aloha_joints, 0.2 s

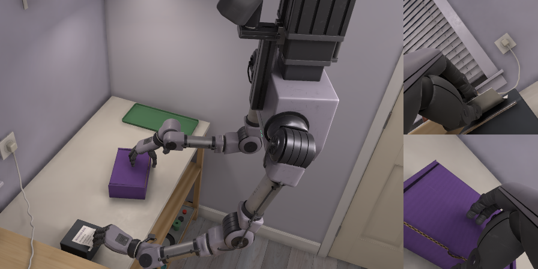R joints -3 -1 95 -4 -52 4, 478 -271 93, 5 0 -100, 100 -6 5, 73, tips 15 3 125, 24 90 126, 5 91 126, -15 91 122, -37 90 109. L joints 13 4 56 135 -33 -136, 608 121 104, 76 -30 -58, -53 21 -82, 0, tips 15 -38 124, 21 -50 125, 5 -51 125, -11 -47 121, -28 -48 109. Torso joints 679. Base. Camera 366 1068 1380, -7 -77 -64, -100 3 7
[0.229, 0.064, 0.976, 2.363, -0.568, -2.370, 0.00, 0.015, -0.038, 0.124, 0.021, -0.050, 0.125, 0.005, -0.051, 0.125, -0.011, -0.047, 0.121, -0.028, -0.048, 0.109, -0.049, -0.019, 1.663, -0.066, -0.915, 0.073, 0.76, 0.015, 0.003, 0.125, 0.024, 0.090, 0.126, 0.005, 0.091, 0.126, -0.015, 0.091, 0.122, -0.037, 0.090, 0.109, 0.679, 0.000, 0.000, 0.000]

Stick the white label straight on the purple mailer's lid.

[0.159, 0.054, 1.181, 2.189, -0.474, -2.177, 0.00, 0.016, -0.043, 0.122, 0.020, -0.046, 0.124, 0.005, -0.050, 0.124, -0.011, -0.047, 0.121, -0.028, -0.048, 0.109, -0.048, -0.019, 1.713, -0.064, -0.967, 0.069, 0.75, 0.015, 0.003, 0.125, 0.025, 0.090, 0.126, 0.005, 0.091, 0.125, -0.015, 0.090, 0.122, -0.038, 0.091, 0.108, 0.679, 0.000, 0.000, 0.000]
